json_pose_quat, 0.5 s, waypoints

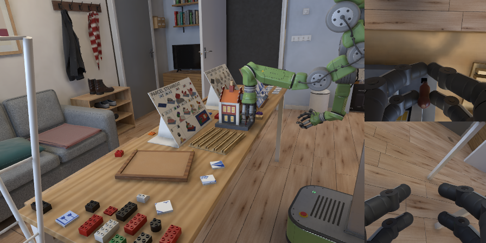R 322 -363 636, 88 -22 -42, 5 -84 55, 29, tips 18 -23 147, 18 22 147, -18 22 147, -18 -22 147. L 437 246 827, 0 -1 -100, -17 99 -1, 0, tips 18 8 146, 18 -5 146, -18 -13 146, -18 12 146. Base. Camera -82 1417 1278, 61 -72 -34, -78 -63 -7
{"right": {"position": [0.322, -0.363, 0.636], "rotation": [0.232, 0.826, 0.168, 0.486], "gripper": 0.029, "thumb": [0.018, -0.023, 0.147], "index": [0.018, 0.022, 0.147], "middle": [-0.018, 0.022, 0.147], "ring": [-0.018, -0.022, 0.147]}, "left": {"position": [0.437, 0.246, 0.827], "rotation": [0.001, 0.083, -0.997, 0.004], "gripper": 0.000, "thumb": [0.018, 0.008, 0.146], "index": [0.018, -0.005, 0.146], "middle": [-0.018, -0.013, 0.146], "ring": [-0.018, 0.012, 0.146]}, "base": [0.000, 0.000, 0.000]}

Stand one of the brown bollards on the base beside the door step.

{"right": {"gripper": 0.030, "index": [0.018, 0.023, 0.147], "middle": [-0.018, 0.023, 0.147], "ring": [-0.018, -0.023, 0.147]}, "left": {"position": [0.436, 0.245, 0.820], "rotation": [0.001, 0.080, -0.997, 0.015], "thumb": [0.018, 0.006, 0.145], "index": [0.018, -0.002, 0.145], "middle": [-0.018, -0.008, 0.144], "ring": [-0.018, 0.006, 0.144]}}
